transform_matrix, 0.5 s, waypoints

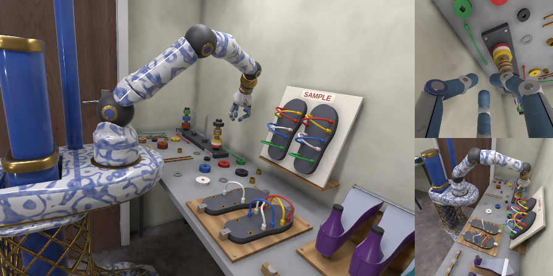R 628 107 231, 14 42 -90, -61 75 26, 20, tips 0 -18 147, 16 9 146, -15 9 147. Base. Camera -59 -765 451, 50 82 -29, 86 -49 9
matrix: -0.780 -0.610 0.138 0.628 -0.511 0.749 0.422 0.107 -0.361 0.259 -0.896 0.231; gripper: 0.020; thumb: 0.000 -0.018 0.147; index: 0.016 0.009 0.146; middle: -0.015 0.009 0.147
base: 0.000 0.000 0.000

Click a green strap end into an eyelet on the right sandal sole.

matrix: -0.981 -0.113 0.155 0.622 -0.020 0.866 0.500 0.117 -0.191 0.488 -0.852 0.221; middle: -0.016 0.009 0.147
